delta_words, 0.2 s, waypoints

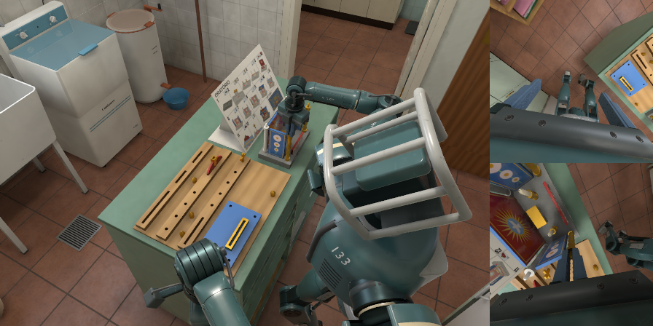R 167 926 978, 0 100 0, 74 1 -68, 7. L -72 708 242, 0 100 0, -5 0 100, 110. Base. Camera 1108, -1 75 66, 100 1 0

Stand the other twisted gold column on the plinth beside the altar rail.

R down 4 tipaway 0 close 7 L away 1 B500500500
